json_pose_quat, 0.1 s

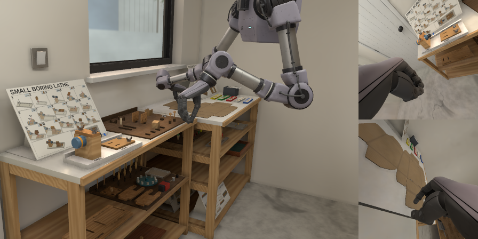R 284 -593 81, -31 12 -94, -75 -64 17, 7, tips 15 31 124, 22 62 126, 5 44 75, -11 40 66, -27 38 60. L 345 321 213, -3 16 -99, -100 5 4, 0, tips 14 -41 124, 21 -51 125, 5 -50 125, -11 -51 122, -29 -52 109. Base. Camera 477 1411 493, -9 -96 -25, -100 8 4
{"right": {"position": [0.284, -0.593, 0.081], "rotation": [0.013, 0.889, -0.424, -0.170], "gripper": 0.007, "thumb": [0.015, 0.031, 0.124], "index": [0.022, 0.062, 0.126], "middle": [0.005, 0.044, 0.075], "ring": [-0.011, 0.040, 0.066], "little": [-0.027, 0.038, 0.060]}, "left": {"position": [0.345, 0.321, 0.213], "rotation": [0.045, -0.685, 0.724, 0.070], "gripper": 0.000, "thumb": [0.014, -0.041, 0.124], "index": [0.021, -0.051, 0.125], "middle": [0.005, -0.050, 0.125], "ring": [-0.011, -0.051, 0.122], "little": [-0.029, -0.052, 0.109]}, "base": [0.000, 0.000, 0.000]}

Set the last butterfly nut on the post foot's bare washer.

{"right": {"position": [0.291, -0.589, 0.080], "rotation": [0.012, 0.926, -0.335, -0.173], "thumb": [0.015, 0.031, 0.125], "little": [-0.027, 0.038, 0.059]}, "left": {"position": [0.345, 0.322, 0.213], "thumb": [0.015, -0.043, 0.123], "index": [0.021, -0.048, 0.124], "middle": [0.005, -0.049, 0.125]}}
